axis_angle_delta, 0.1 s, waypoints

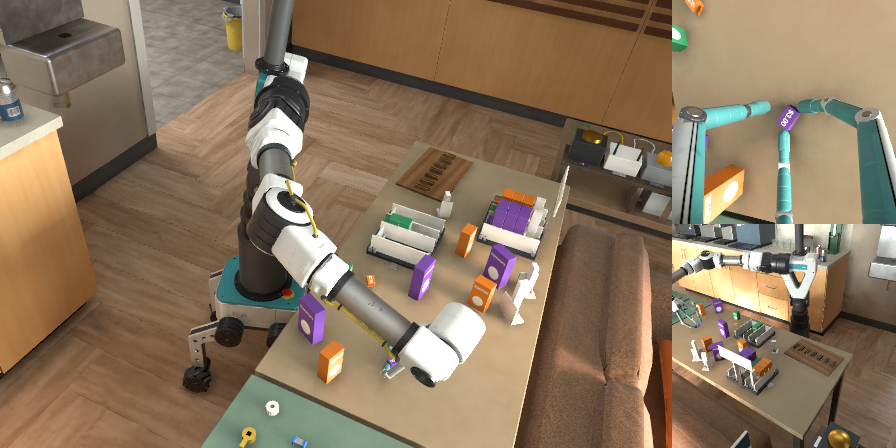R 388 -602 818, -22 45 -87, 38 -78 -50, 38, tips 0 -25 199, 22 12 199, -22 12 199. Base. Camera 235 -1366 1781, 0 78 -63, 99 7 8

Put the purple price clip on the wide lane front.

position: 0.0 0.0 0.0; rotation: -0.22 0.96 -0.15 0.5; gripper: 3.7; thumb: 0.0 0.2 0.0; index: -0.2 -0.1 0.0; middle: 0.2 0.0 0.0
base: 0.0 0.0 0.0
